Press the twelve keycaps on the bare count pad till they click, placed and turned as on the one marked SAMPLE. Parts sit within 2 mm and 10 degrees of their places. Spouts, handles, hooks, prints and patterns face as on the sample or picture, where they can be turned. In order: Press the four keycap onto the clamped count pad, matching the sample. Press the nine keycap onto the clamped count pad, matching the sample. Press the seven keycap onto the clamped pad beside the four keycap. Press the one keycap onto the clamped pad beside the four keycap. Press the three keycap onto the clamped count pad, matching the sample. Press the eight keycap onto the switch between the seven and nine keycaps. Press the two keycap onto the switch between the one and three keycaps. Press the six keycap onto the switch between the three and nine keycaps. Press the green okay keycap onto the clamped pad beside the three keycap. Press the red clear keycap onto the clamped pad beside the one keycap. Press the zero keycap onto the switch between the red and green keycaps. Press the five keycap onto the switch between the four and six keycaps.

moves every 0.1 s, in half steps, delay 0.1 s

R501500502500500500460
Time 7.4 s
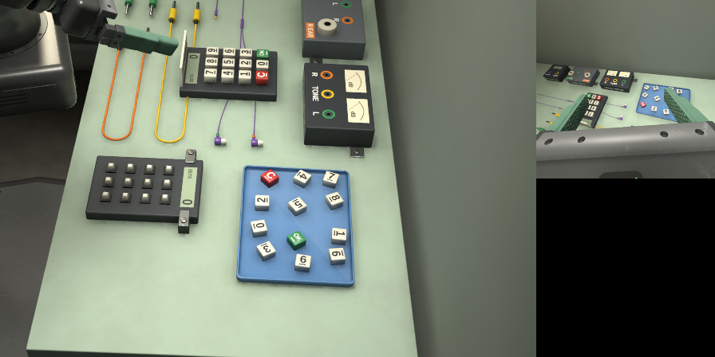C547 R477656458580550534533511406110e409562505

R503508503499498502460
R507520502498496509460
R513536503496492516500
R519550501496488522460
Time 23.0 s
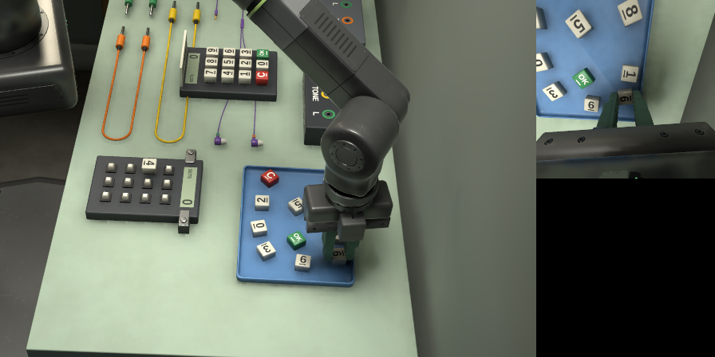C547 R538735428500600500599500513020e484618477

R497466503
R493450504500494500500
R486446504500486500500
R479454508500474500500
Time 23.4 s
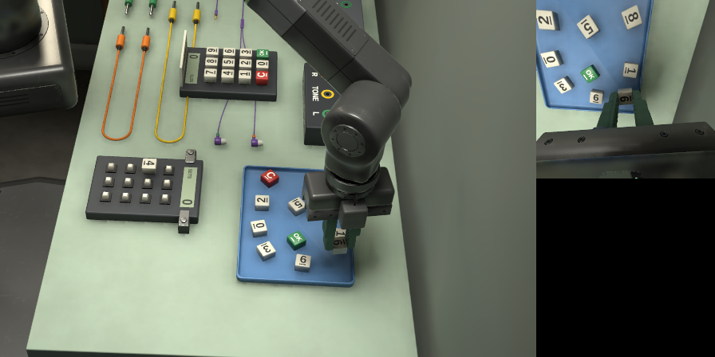C547 R537726429500600500598500517020e481611478

R470468510500462500500
R459484515500446500500
R451494517500434500500
R443498519501424502500
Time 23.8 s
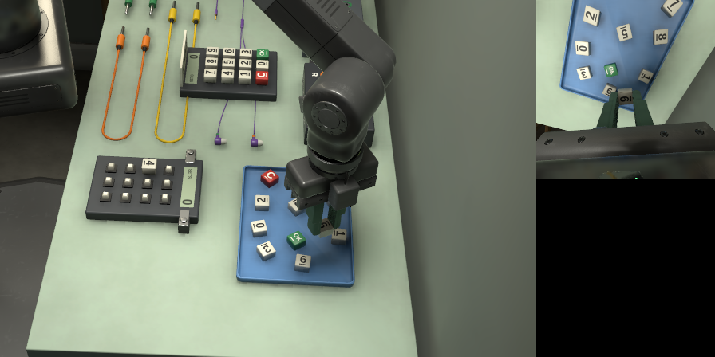C547 R529722431501600500585499553020e476604480

R438498523501418502500
R436498523500416500500
R438498523499416498500
R438498523500416500500
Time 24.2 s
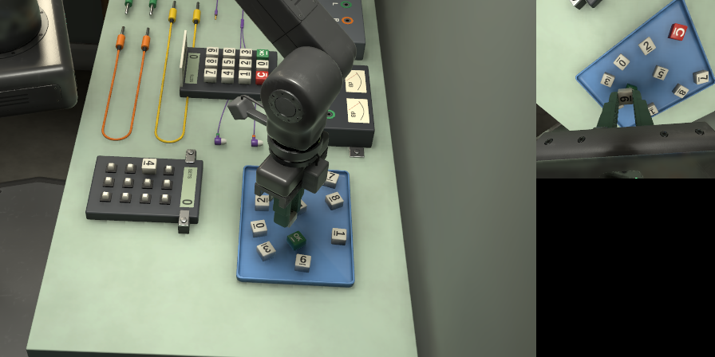C547 R516722436500600501539499592020e470597482

R438498523498416501500
R437498521498414501500
R435498521500414500500
R435498521500416500500
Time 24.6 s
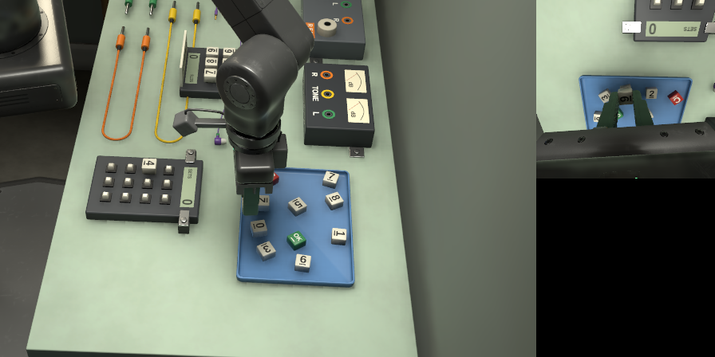C547 R503722440500600500476500597020e464591483

R438498523500416500500
R438498523501416502500
R440498522501416502500
R442500522500420500500
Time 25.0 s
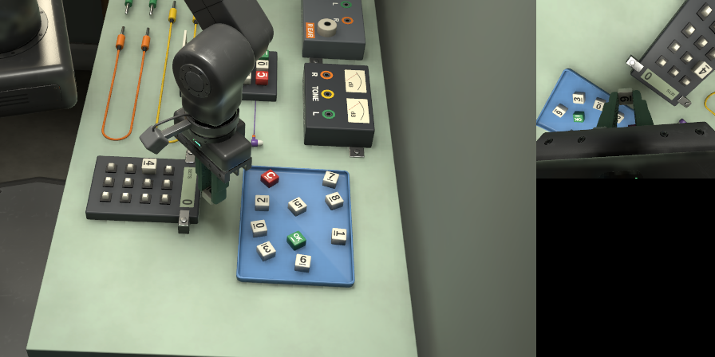C547 R489722445500600500424499565020e459586485

R445502519500424500500
R451506517500434500500
R459510515500444500500
R466512513500456500500
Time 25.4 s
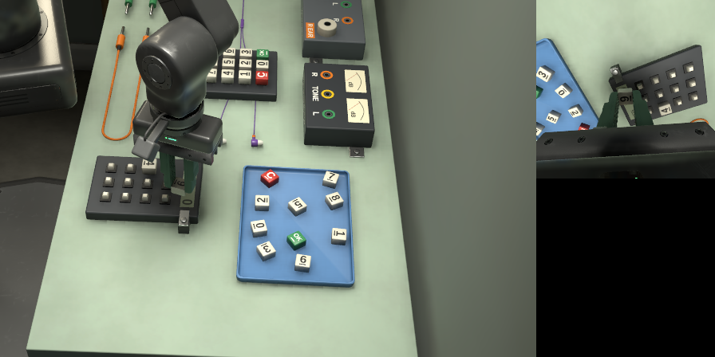C547 R479724449500600500402500520020e455583485

R474512511500466500500
R483508507500478500500
R489506505498488501500
R495502503498494501500
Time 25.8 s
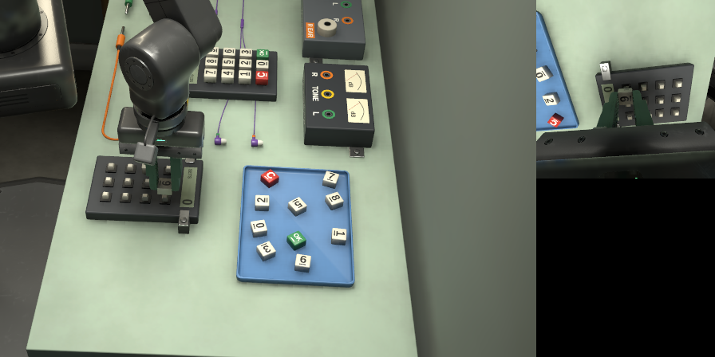C547 R475726450500600500400500502020e455583484

R499500502
hold
hold
R498506501
R499510502
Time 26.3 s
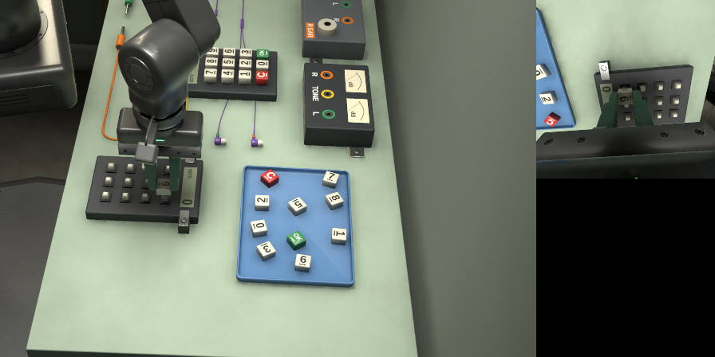C547 R475726450500600500400500501020e456584484

R501512502
R501510502
R498512501
R498512501
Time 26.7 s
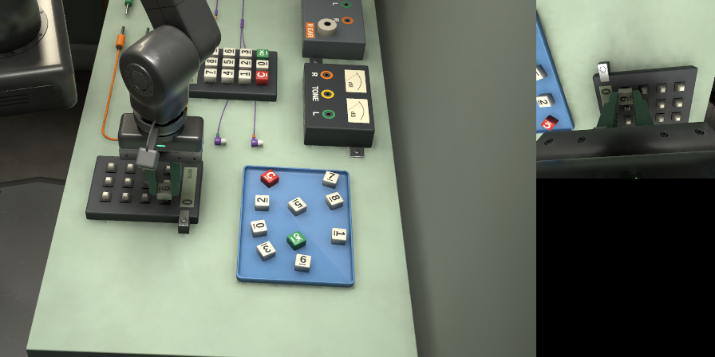C547 R475729450499600500400499501020e458586483

R498514501
R499516502
R499518502
R499524502
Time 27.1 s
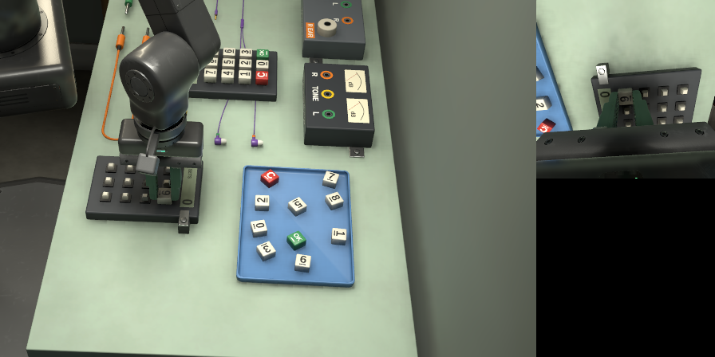C547 R475731450500600500400500501020e459587482

hold
hold
R499512502
R499500502502500499510
R499498502502500499506
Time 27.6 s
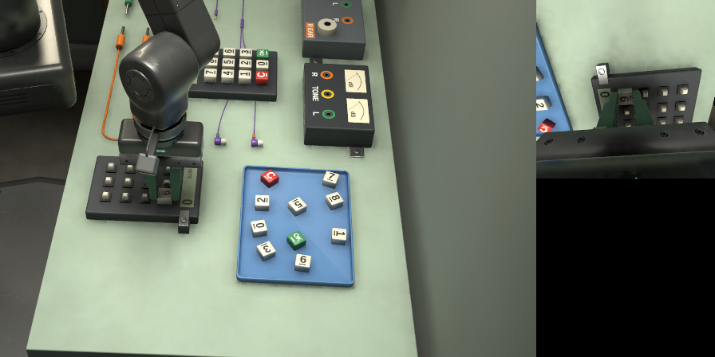C547 R475731450500600500400500501020e459587482

R499498502500500500500
hold
hold
hold
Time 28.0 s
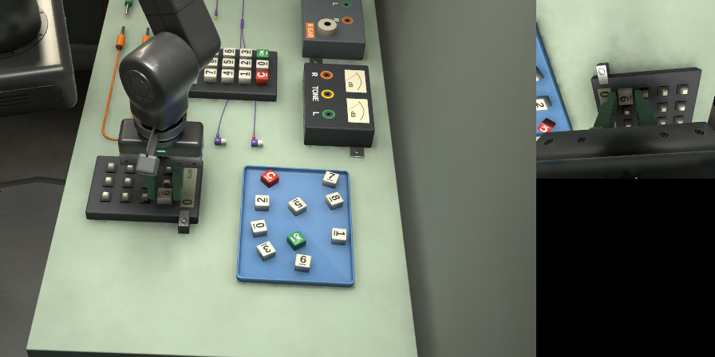C547 R475731450500600500400500501026e459587482

R498496501
R498484501
R501472502
R507462504500502500500
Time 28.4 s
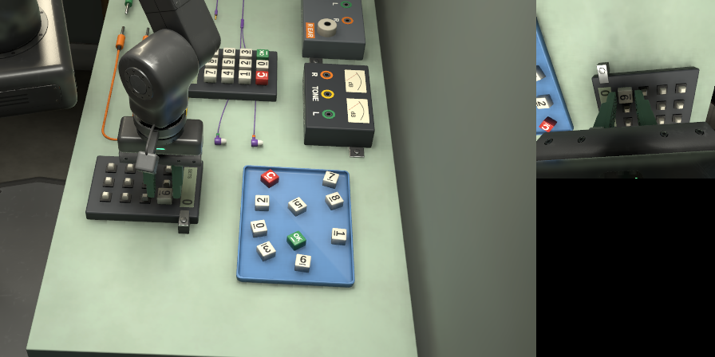C547 R475728450500600500400500501026e457585483

R519460507500504500503
R540472510500506500500
R560488515500508500500
R580498522500512500500
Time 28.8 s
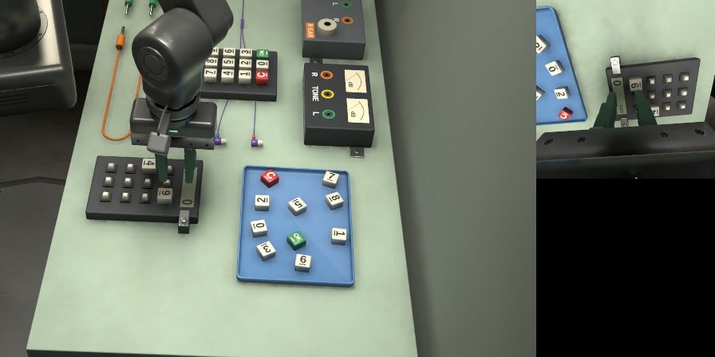C547 R483722452500600500400500505026e457583488

R598500526500516500500
R614500530500518500500
R622498531500518500500
R620502530499518498500
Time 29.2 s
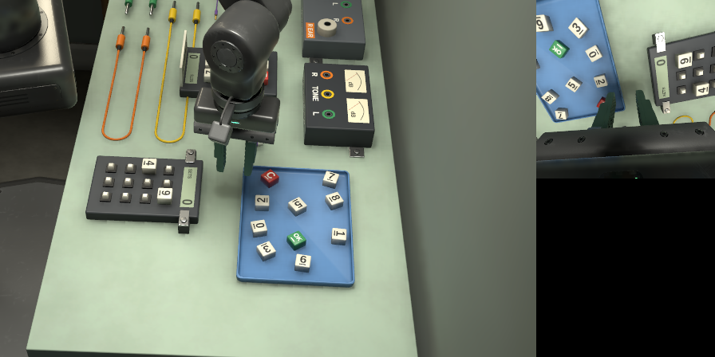C547 R507722458499600500402499518029e467588494

R611506528499516498500
R595512524499514498500
R580516522499512498500
R563520518501510498500
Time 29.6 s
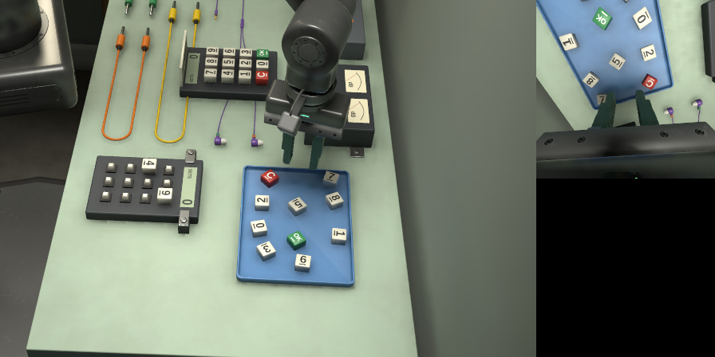C547 R529725463499600500404500529029e478597498

R549520514502508499500
R533516508500506500500
R518510506
R507504502
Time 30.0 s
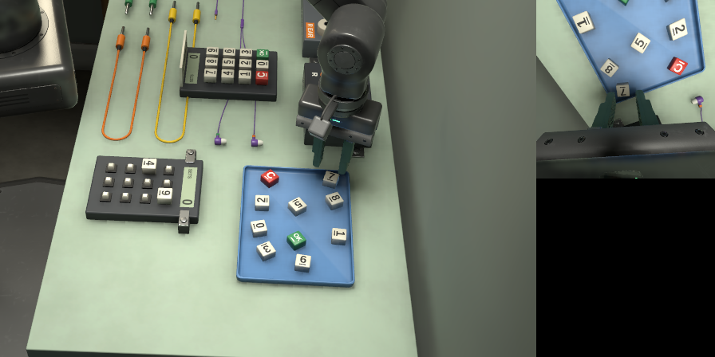C547 R537729465499600500406499533029e483602498

R501500502
hold
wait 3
R496498499
hold
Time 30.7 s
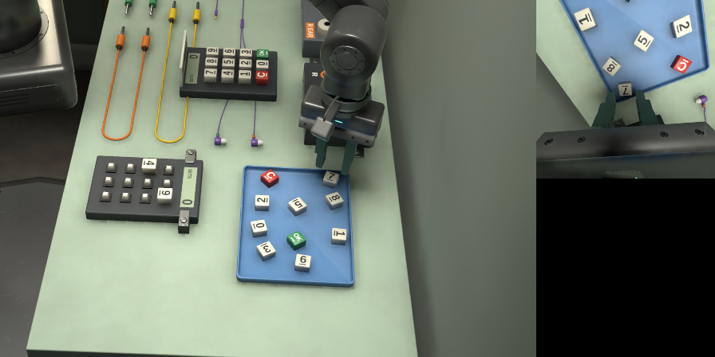C547 R537729465499600500406499533029e483603498

hold
hold
R498510501
R500522500
R500526500
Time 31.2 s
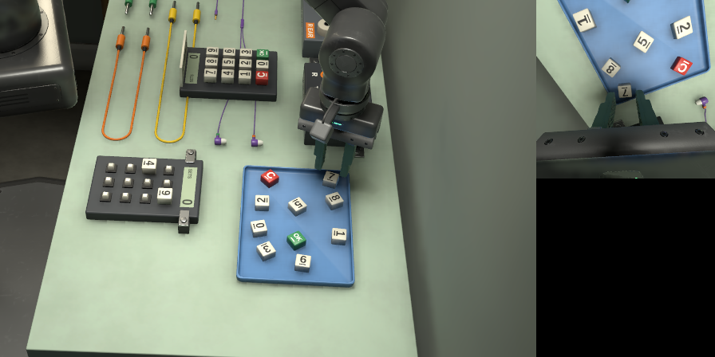C547 R537731465499600500406499533029e484604498

R498522501
R497514503
hold
R498500501
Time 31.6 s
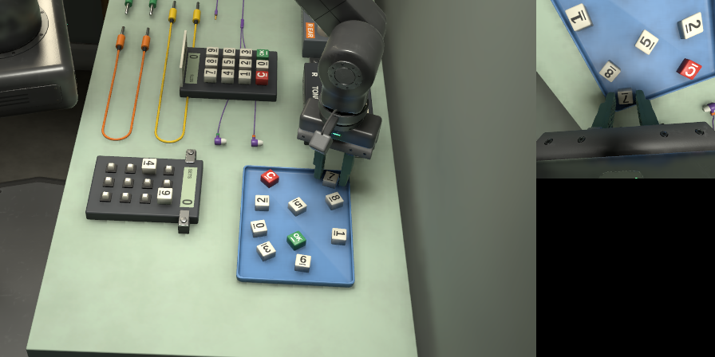C547 R537735465499600500406499533029e486606497

R498500501500500500471
hold
hold
hold
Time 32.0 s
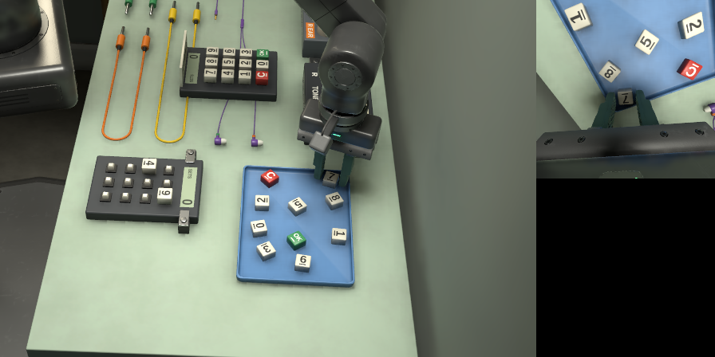C547 R537735465499600500406499533029e486607497

hold
hold
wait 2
R498482501
R496466501
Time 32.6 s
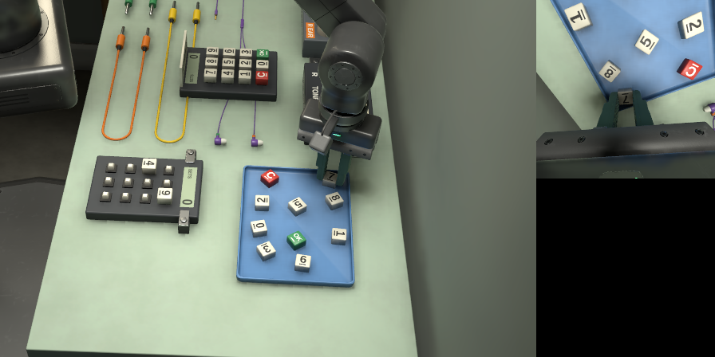C547 R537734465499600500406499533020e485606498

R488450501499504498500
R478446502499512498500
R459454501500524500500
R440470500501534502500
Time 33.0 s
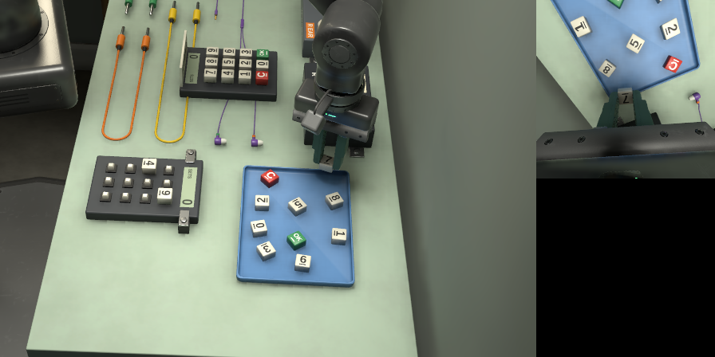C547 R533724465500600500409500542020e479598499

R418484501500546500500
R399494502500558500500
R382498500500566500500
R376498500500570500500
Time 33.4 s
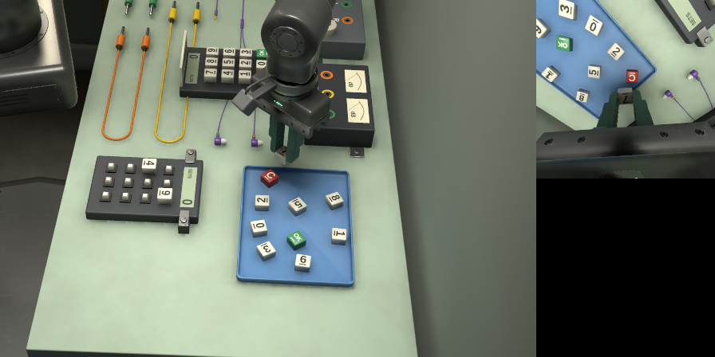C547 R512722465500600500433500575020e469588498

R378500502500570500500
R387502501501566502500
R401506500501556502500
R416508502501548502500
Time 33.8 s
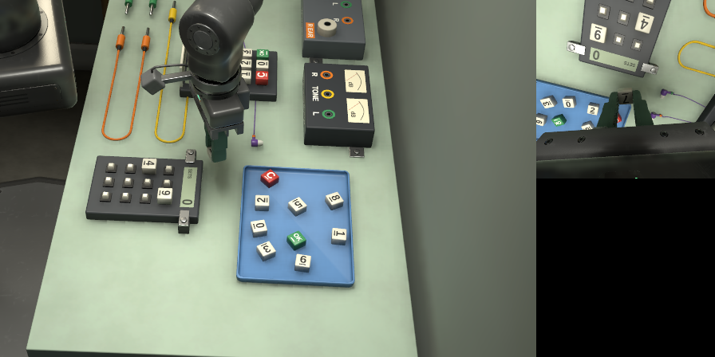C547 R488723464500600500476500597020e460582496

R432510502500538500500
R447512502500530500500
R463510502500520500500
R478506502500512500500
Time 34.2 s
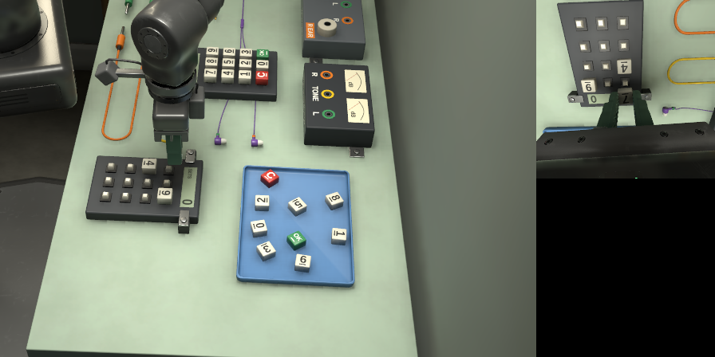C547 R476725465500600501499499600020e457581493

hold
hold
hold
hold
hold
